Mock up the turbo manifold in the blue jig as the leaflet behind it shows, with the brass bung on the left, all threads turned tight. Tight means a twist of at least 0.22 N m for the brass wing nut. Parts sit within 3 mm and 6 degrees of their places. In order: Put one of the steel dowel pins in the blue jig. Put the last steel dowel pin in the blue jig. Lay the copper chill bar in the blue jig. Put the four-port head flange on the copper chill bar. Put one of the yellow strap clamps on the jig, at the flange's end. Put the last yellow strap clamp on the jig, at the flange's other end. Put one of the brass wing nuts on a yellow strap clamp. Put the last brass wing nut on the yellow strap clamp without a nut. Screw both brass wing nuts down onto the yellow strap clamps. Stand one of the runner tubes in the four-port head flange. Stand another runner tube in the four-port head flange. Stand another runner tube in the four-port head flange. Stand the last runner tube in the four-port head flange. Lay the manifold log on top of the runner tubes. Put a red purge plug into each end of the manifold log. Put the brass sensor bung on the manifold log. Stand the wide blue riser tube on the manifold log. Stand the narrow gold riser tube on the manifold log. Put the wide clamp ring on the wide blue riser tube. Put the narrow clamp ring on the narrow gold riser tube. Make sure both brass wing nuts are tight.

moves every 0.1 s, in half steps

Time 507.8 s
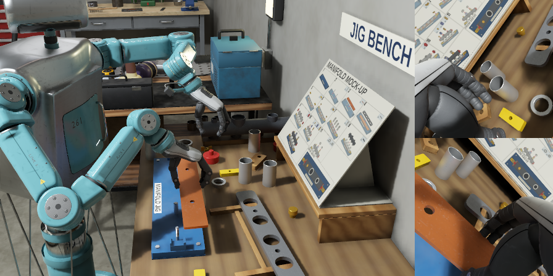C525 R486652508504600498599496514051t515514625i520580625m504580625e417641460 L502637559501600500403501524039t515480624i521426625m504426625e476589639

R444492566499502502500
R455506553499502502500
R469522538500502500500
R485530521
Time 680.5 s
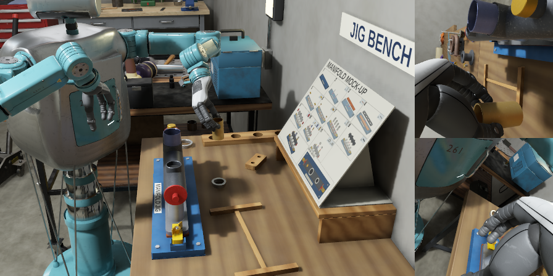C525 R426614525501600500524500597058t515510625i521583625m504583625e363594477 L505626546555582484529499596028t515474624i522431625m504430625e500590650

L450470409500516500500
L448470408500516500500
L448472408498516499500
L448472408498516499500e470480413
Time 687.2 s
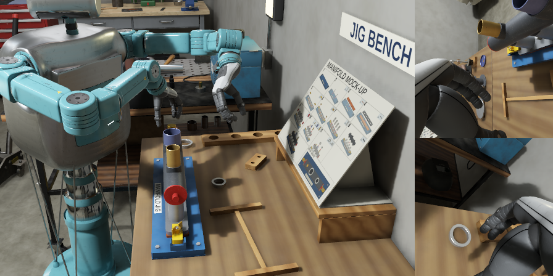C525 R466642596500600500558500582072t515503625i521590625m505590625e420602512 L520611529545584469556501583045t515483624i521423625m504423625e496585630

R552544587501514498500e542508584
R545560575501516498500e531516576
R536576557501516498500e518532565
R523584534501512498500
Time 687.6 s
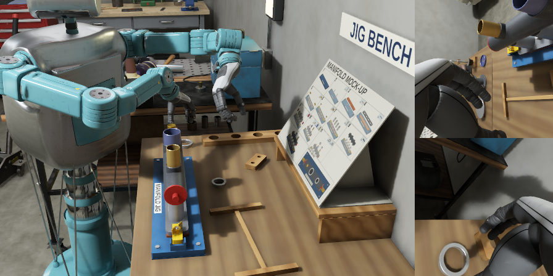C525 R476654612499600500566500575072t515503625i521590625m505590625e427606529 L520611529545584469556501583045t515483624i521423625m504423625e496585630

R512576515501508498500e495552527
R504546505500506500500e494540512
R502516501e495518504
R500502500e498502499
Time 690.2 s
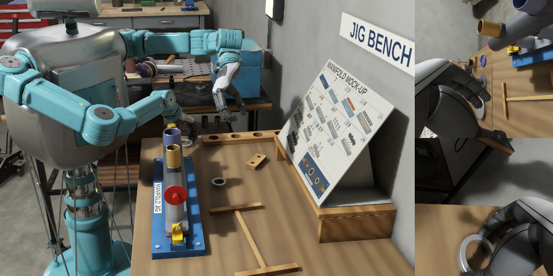C525 R477672614500600500569500572052t515512624i522578626m504579625e424621534 L520611529545584469556501583045t515483624i521423625m504423625e496585630

Rt501516498i499488498
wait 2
R501468498500502500500
R502434496500506500500
R500416491500508500500
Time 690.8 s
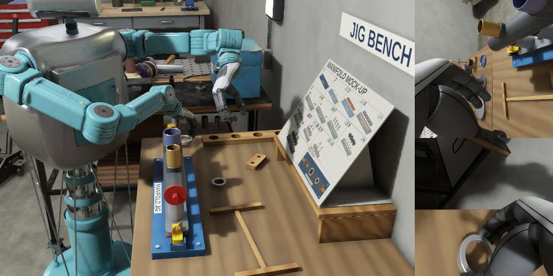C525 R477666614500600500571500571052t515512624i521578625m504579625e425618533 L520611529545584469556501583045t515483624i521423625m504423625e496585630

R499414484500510500500e512454481
R499414475500512500500e513432471
R499416466500512500500e509416464
R498422456500512500500e499420457
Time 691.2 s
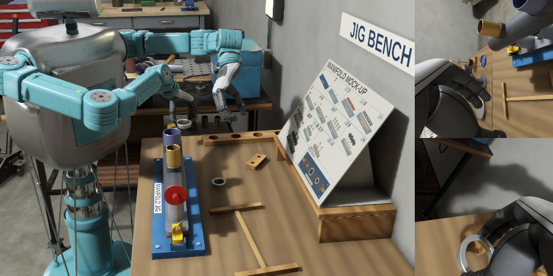C525 R477648609500600500576500565052t515512624i521578625m504579625e427605527 L520611529545584469556501583045t515483624i521423625m504423625e496585630

R498428447500512500500e492422453
R498434434500512500500e482428446
R498436420500514500500e472444441
R497444409500514500500e463464436
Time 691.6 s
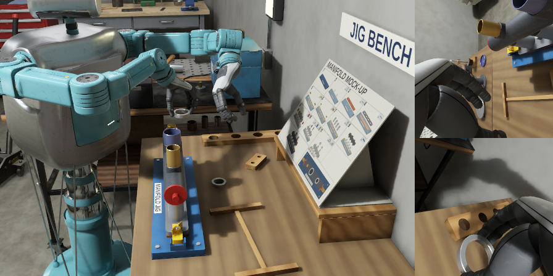C525 R477633595501600501582499557052t515512624i521578625m504579625e423590516 L520611529545584469556501583045t515483624i521423625m504423625e496585630

R497454404499514502500e458476436
R497462400499514502500e455486439
R497466400500514500500e453498442
R497468400500514500500
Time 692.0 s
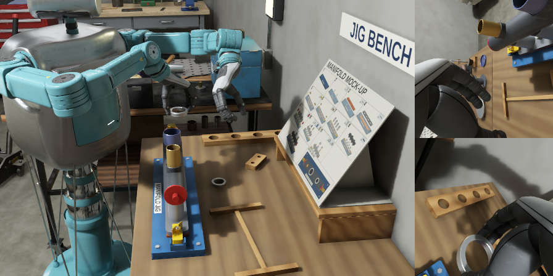C525 R476625574501600501587499548052t515512624i521578625m504579625e414587503 L520611529545584469556501583045t515483624i521423625m504423625e496585630

R496470397499514502500 L500500500
R498466398500514500500
R497466400500514500500
R497468400498514499500
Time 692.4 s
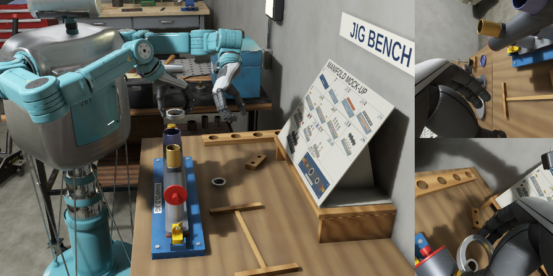C525 R475618553501600501592499539052t515512624i521578625m504579625e403586492 L520611529545584469556501583045t515483624i521423625m504423625e496585630

R498470398497514501500
R496480402499514502500
R498494411500512500500e458498476
R498520443500510500500
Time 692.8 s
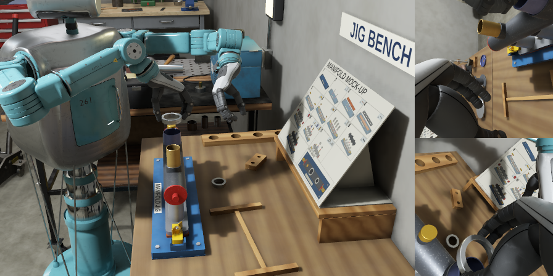C525 R475614532501600501595499530052t515512624i521578625m504579625e393585486 L520611529545584469556501583045t515483624i521423625m504423625e496585630

R498534477
R499528497
R502510501
hold
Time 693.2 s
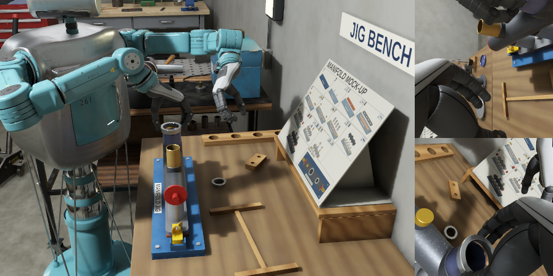C525 R475619529501600500596499528052t515512624i521578625m504579625e391588485 L520611529545584469556501583045t515483624i521423625m504423625e496585630

hold
hold
R501500503496500495500
R500500504494500490500
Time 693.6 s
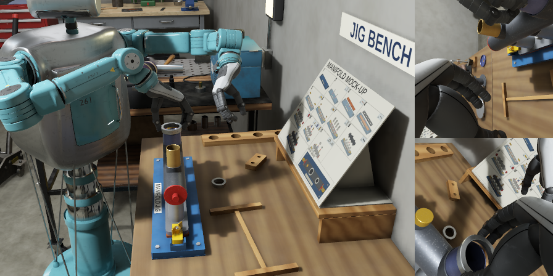C525 R475619530503600498596498528052t515512624i521578625m504579625e391588485 L520611529545584469556501583045t515483624i521423625m504423625e496584630

hold
hold
R500502500
R500506500
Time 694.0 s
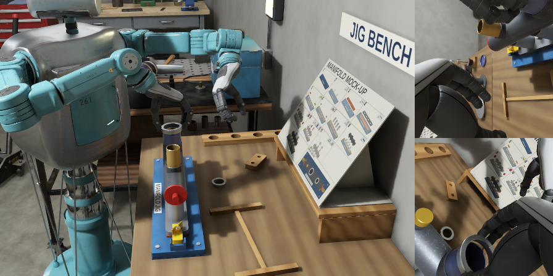C525 R475619530505600498596496528052t515512624i521578625m504579625e390588485 L520611529545584469556501583045t515483624i521423625m504423625e496584630

R500508500
R500506500
R502506501
R502506501
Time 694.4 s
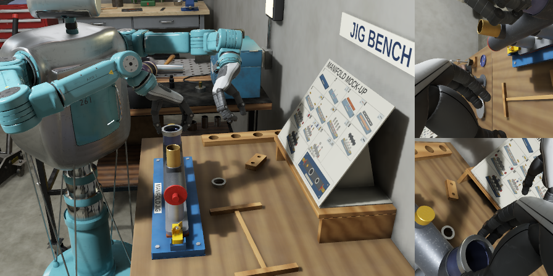C525 R475621530505600498596496528052t515512624i521578625m504579625e390589485 L520611529545584469556501583045t515483624i521423625m504423625e496584630

R500506500
R500504500
hold
hold
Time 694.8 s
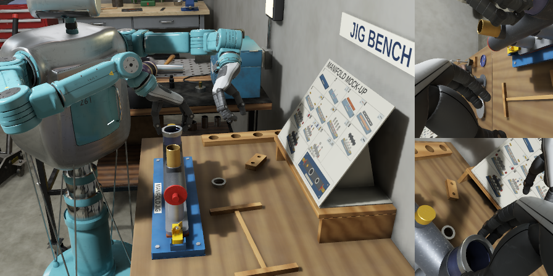C525 R475621530505600498596496528052t515512624i521578625m504579625e390589485 L520611529545584469556501583045t515483624i521423625m504423625e496584630

Rt501509500i500495500m500497500 L494528508504492509500t500506500i500494500m500495500
Rt500501500i500500501m500499500 L485556517506482519500t500507500i500493500m500493500
Rt500499500i500501500m500501500 L481576524508476524500
Rt500498500i500501500m500502500 L479582528510476525500
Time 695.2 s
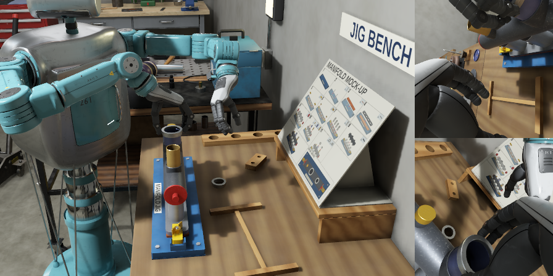C525 R475621530505600498596496528055t515510624i521580626m504580625e390589485 L516623534537590478544504590058t515489624i521417625m504417625e497588633

Rt500498500i500502500m500502500 L477588528511476528500e506528523
Rt500498500i500503500m500503500 L479586528511474528500
Rt500494500i500508500m500507500 L479586528511474528500
Rt500495500 L479586528511476528500
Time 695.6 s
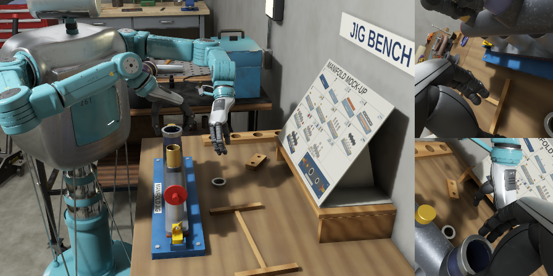C525 R475621530505600498596496528065t515506625i521585626m504586625e390590485 L511642540520597491526504596058t515490624i521416625m504416625e498595637

Rt500497500 L481590524511476528500
R500496500m500502500 L486590518509476527500
R497470496500504500500 L494584512509478522500
R488444489500510500500 L496572507507482517500e493528492
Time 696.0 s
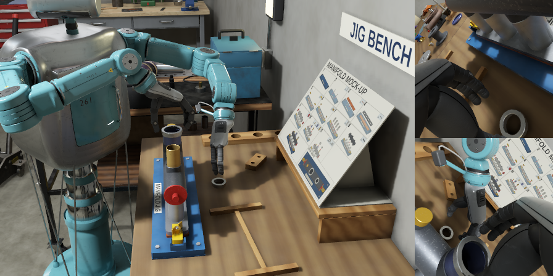C525 R475617529505600498596496526069t515504624i521588626m504589625e390589485 L508660544503600499509500600058t515490624i521416625m504416625e497604638

R465450467500518500500 L499544502504490511500
R444472442502524501500
R430492426503528504500e418492472
R426506424503530504500e412498475
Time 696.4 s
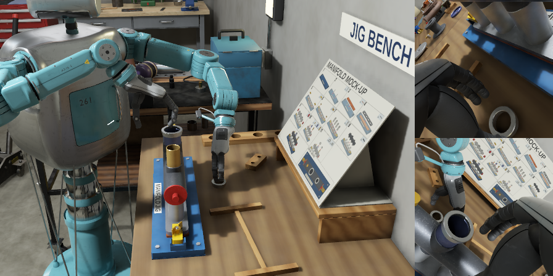C525 R462612517504600498600497508069t515504624i521588626m504589625e379585481 L508664544500600500507500600058t515490624i521416625m504416625e496606637

R432530432501530503500e412508480
R440554441501530503500e420520486
R457578456503530504500e445532492 L500500500
R472592472503530504500e462538496
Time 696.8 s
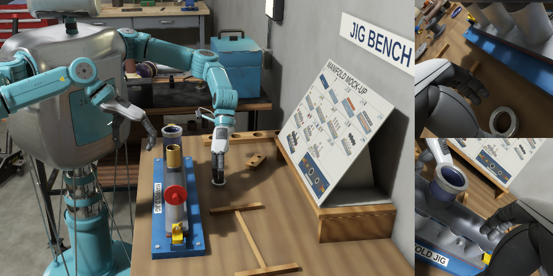C525 R451625506501600499599498486069t515504624i521588626m504589625e363589477 L508664544500600500507500600058t515490624i521416625m504416625e497606637

R482604482501530503500e482540500
R488600487502528501500
R491594491502524501500
R493574492502520501500
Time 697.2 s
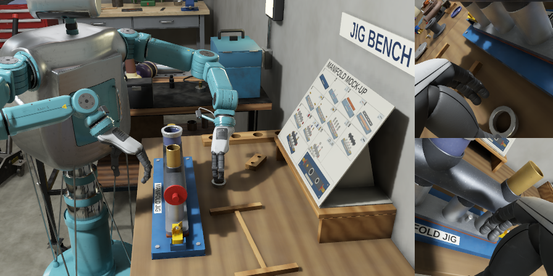C525 R449645503500600500594500467069t515504624i521588626m504589625e360597478 L508664544500600500507500600058t515490624i521416625m504416625e497606637

R495544497499512502500
hold
R500500500500500500500
hold
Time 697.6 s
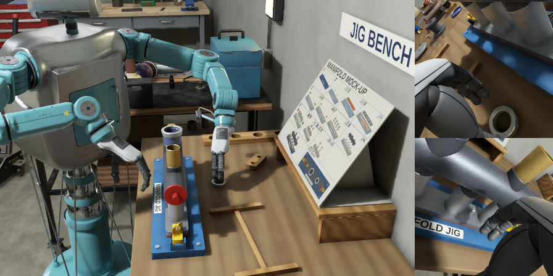C525 R448649503500600500593500464069t515504624i521588626m504589625e360600478 L508664544500600500507500600058t515490624i521416625m504416625e497606637

hold
L500518500
L499536502t500497500i500503500m500503500
L499542502t500495500i500502500m500501500
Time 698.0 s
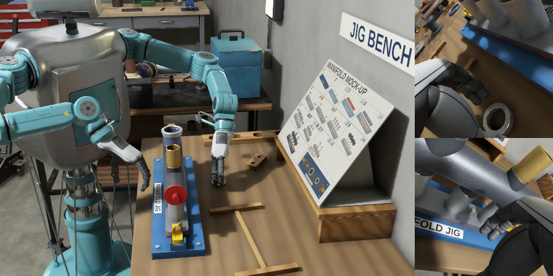C525 R448649503500600500593500464069t515504624i521588626m504589625e360600478 L508669544500600500507500600056t515488624i521418625m504418625e496608637

L499536502t501490500i500505500m500502500
L497522501t500498500i500501500
Lt500502500i500501500m500502500
hold
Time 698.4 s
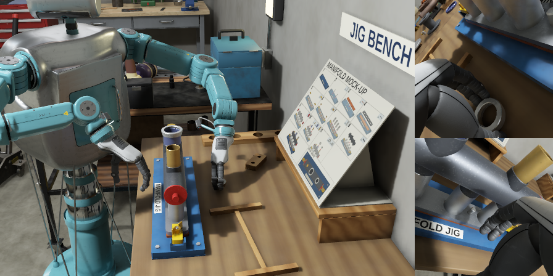C525 R448649503500600500593500464069t515504624i521588626m504589625e360600478 L507673544500600500507500600051t515485624i521420625m504419625e495611636

Lt500498500i500503500m500502500
Lt500495500i500505500m500505500
Li500505500m500505500
Lt500496500i500505500m500505500
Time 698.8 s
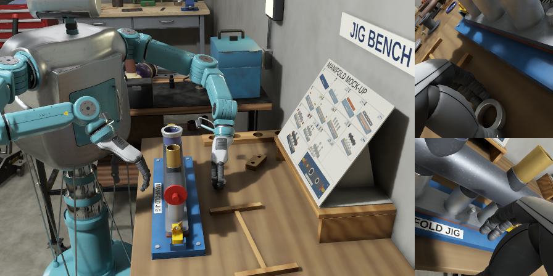C525 R448649503500600500593500464069t515504624i521588626m504589625e360600478 L507673544500600500507500600042t515482624i521425625m504424625e495611636

Lt500496500i500505500m500505500
Lt500501500i500501500m500505500
Lt500498500i500502500m500501500
Lt501491498i500505499m500501499
Lt501484497i500509498m500502499
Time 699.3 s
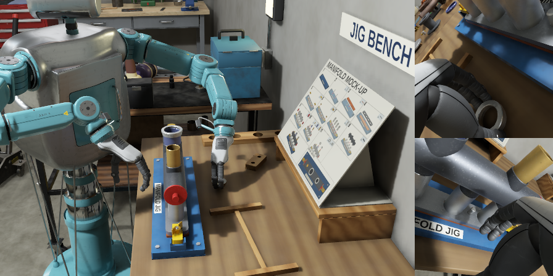C525 R448649503500600500593500464069t515504624i521588626m504589625e360600478 L507673544500600500507500600040t515481624i521427626m504426625e495611636

Lt501486497m500503499
Lt501486498i499510498m500506499
hold
hold
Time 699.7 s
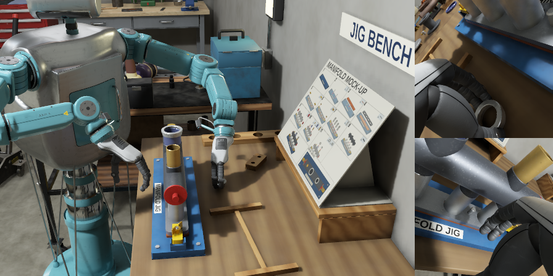C525 R448649503500600500593500464069t515504624i521588626m504589625e360600478 L507673544500600500507500600038t515480624i521428625m504427625e495611636

Lt501485497
hold
Lt501484497i500510498
L500482500500498500500
L501452498500496500500
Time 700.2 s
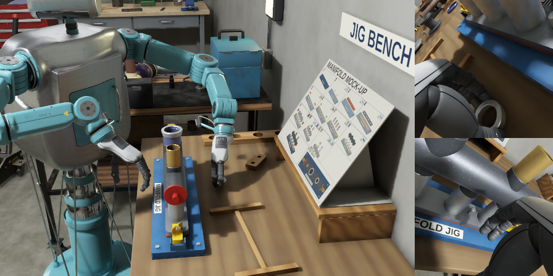C525 R448649503500600500593500464069t515504624i521588626m504589625e360600478 L507670544500600500506500600037t515480624i522428625m504427625e496610637

L501424498500494500500
R500500500 L499414497500492500500e512448506
L495410493500492500500
L489410486500492500500
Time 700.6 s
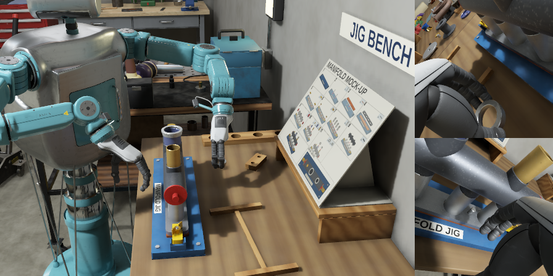C525 R448649503500600500593500464069t515504624i521588626m504589625e360600478 L507652543500600500500500600037t515480624i522428625m504427625e498600638

L486414479500490500500
L481416470500490500500
L475418460500490500500
L469418451500490500500e487450451
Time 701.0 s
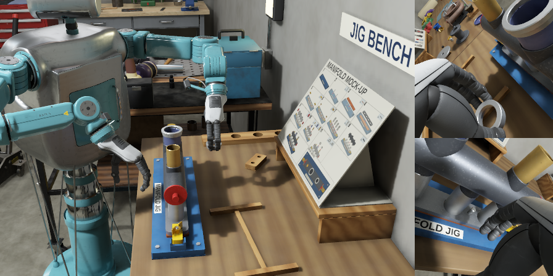C525 R448649503500600500593500464069t515504624i521588626m504589625e360600478 L502634536500600500493500600037t515480624i522428625m504427625e497592633

L461424440500490500500e479448440
R500500500 L457430431500488500500
L451440424500488500500
L450448418500488500500
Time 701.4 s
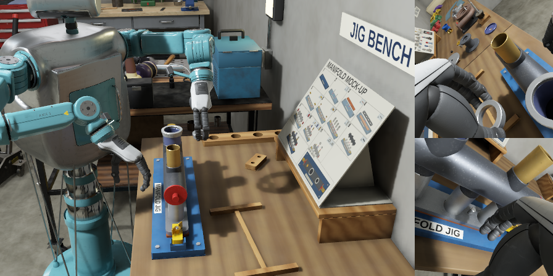C525 R448649503500600500593500464069t515504624i521588626m504589625e360599478 L493620521500600501484499599037t515480624i522428625m504427625e491582619

L448452417500488500500
L448452417500488500500
L447458419498490499500
L447470419498490499500
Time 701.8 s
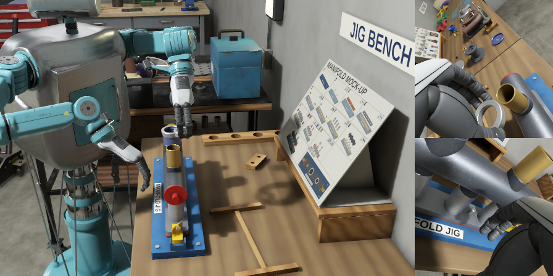C525 R448649503500600500593500464069t515504624i521588626m504589625e360600478 L482611504499600501476499597037t515480624i522428625m504427625e477576600

L460494437498490499500
L480524465
L496534489
hold
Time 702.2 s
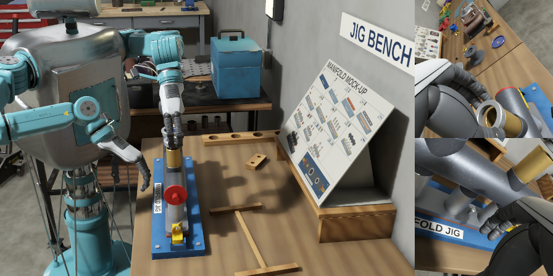C525 R448649503500600500593500464069t515504624i521588626m504589625e360600478 L478615497500600500473500596037t515480624i522428625m504427625e467578592

hold
hold
L500500500
hold
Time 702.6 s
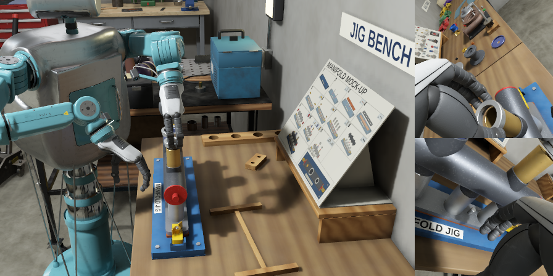C525 R448649503500600500593500464069t515504624i521588626m504589625e360599478 L478615497500600500473500596037t515480624i522428625m504427625e467578592

L498500499500498496500
L496500495502498492500
L496500495
hold
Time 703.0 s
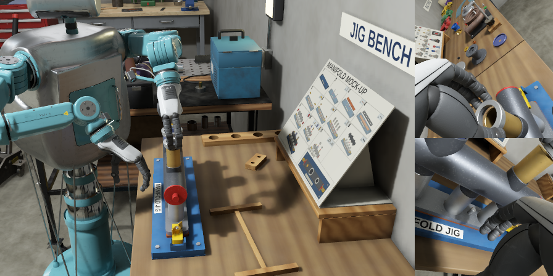C525 R448649503500600500593500464069t515504624i521588626m504589625e360600478 L477615496503600501472500596037t515480624i522428625m504427625e466577591

L500504500
L499506502e504498502
L500508500e503498504
L500506500e502498501
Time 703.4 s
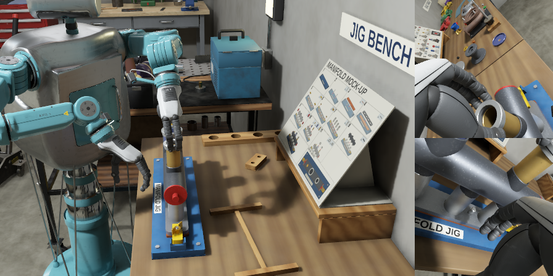C525 R448649503500600500593500464069t515504624i521588626m504589625e360600478 L477616496503600501472500596037t515480624i522428625m504427625e467577591

L500506500
L500508500
L500508500
L500504500i499510498m501506498
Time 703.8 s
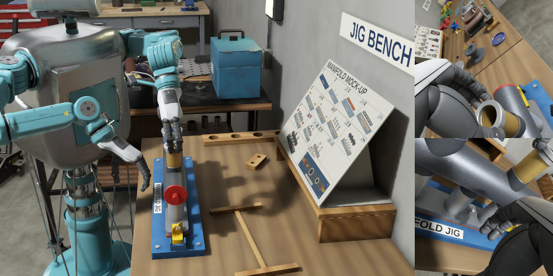C525 R448649503500600500593500464069t515504624i521588626m504589625e360599478 L477618496503600501472500596037t515479624i522428625m504426625e467578591

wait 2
Lt501492499i499505499m500503499
Lt500499500i501500500m499500500
Lt500501500i500499500m500499500
Lt500501500i500499500m500498500
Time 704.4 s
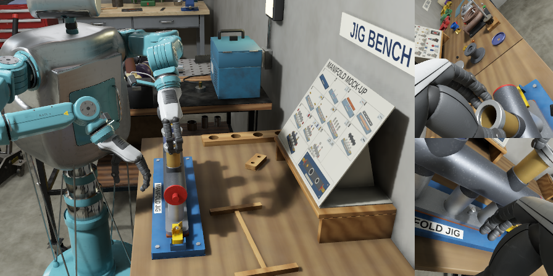C525 R448649503500600500593500464069t515504624i521588626m504589625e360599478 L477618496503600501472500596041t515481625i522426625m504425625e467578591

Lt500502500i500498500m500498500
Lt500503500i500497500m500497500
Lt500508500i500492500m500493500
Lm500494500
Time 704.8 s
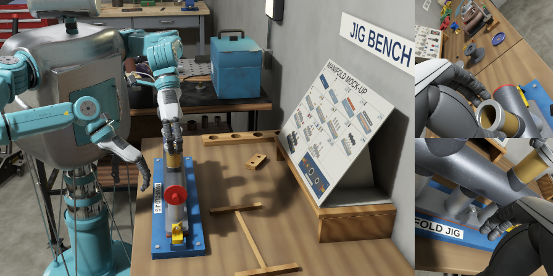C525 R448649503500600500593500464069t515504624i521588626m504589625e360599478 L477618496503600501472500596051t515486625i522420625m504420626e467578591

Lt500504500
Lm500499500
L501484503500498500500
L501456507497494501500
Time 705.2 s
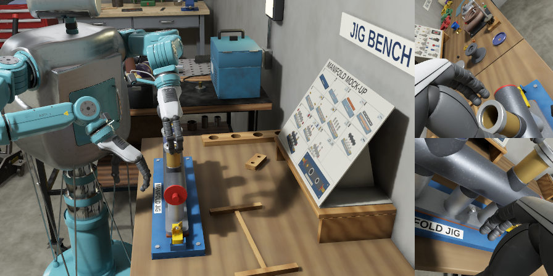C525 R448649503500600500593500464069t515504624i521588626m504589625e360600478 L477616497503600501471500596056t515489625i522417625m504417625e467577591

L501448525497490501500t500505500i499495500m500495500
L499468551496484503500t500507500i499493500m500493500
L501492572496478503500
L500506588494474504500e571474581
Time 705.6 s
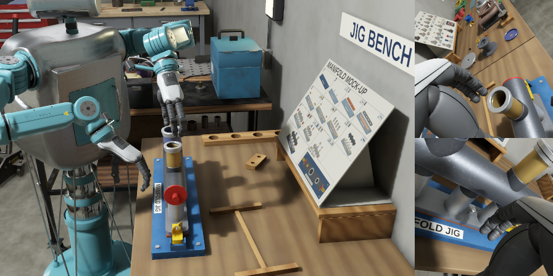C525 R448649503500600500593500464069t515504624i521588626m504589625e360599478 L477610508502600498459503591069t515495625i521411625m504411625e477572601

R500494500500502500500i500501500m500501500 L499512598494472504500
R503470495503506499500 L497514604495470504500
R508440488508508497500 L497516604495470504500
R513414484513510497500 L498516602495470504500
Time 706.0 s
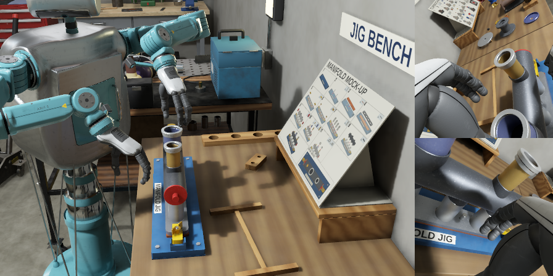C525 R449640501501600504592501460070t515504624i521589626m504589625e360597478 L477613530501600492440506580070t515495625i521411625m504411625e489568619

R514402482513512497500 L499518603495470504500e528490573
R514398480513514497500 L499524603495470504500
R516400477514514498500e518460500 L498532600495472504500
R527408464514514498500e526462502 L497542595495472504500
